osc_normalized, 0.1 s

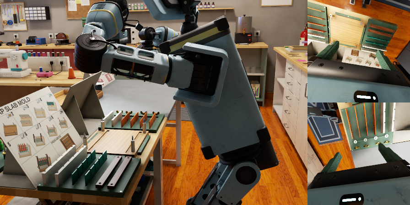R 347 -372 245, 0 12 -99, 100 4 1, 110. L 359 69 371, 0 0 -100, 0 100 0, 110. Base. Camera -27 1306 555, 19 -95 -26, -98 -19 -2

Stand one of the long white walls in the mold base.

[0.012, 0.021, -0.005, -0.026, -0.006, -0.008, -1.00, 0.000, 0.000, 0.000, 0.000, 0.000, 0.000, -1.00, 0.000, 0.000, 0.000]
